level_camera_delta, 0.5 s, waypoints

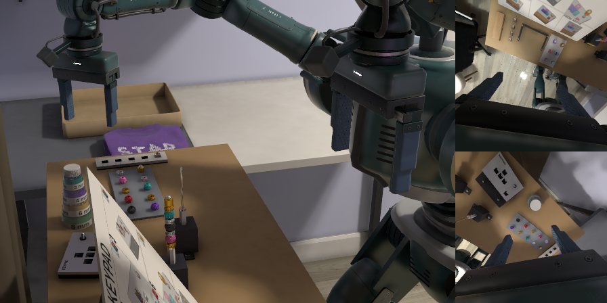R -254 445 1132, -1 100 0, -93 0 36, 80. L 160 325 686, 0 100 0, -39 0 92, 110. Base. Camera 654, 0 42 91, 100 0 0

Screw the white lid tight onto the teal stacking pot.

R503496502500500500500 L500500500 B500500500
